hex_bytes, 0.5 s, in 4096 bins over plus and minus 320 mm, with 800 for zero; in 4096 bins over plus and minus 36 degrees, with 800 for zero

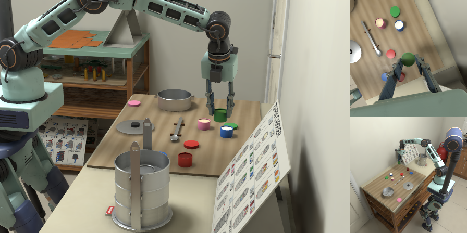R 149 530 1449, 9 96 26, 94 0 -33, 42. Base. Camera 1552, 1 36 93, 100 -2 0

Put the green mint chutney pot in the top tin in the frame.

5DA74261B833808765B8C800800800
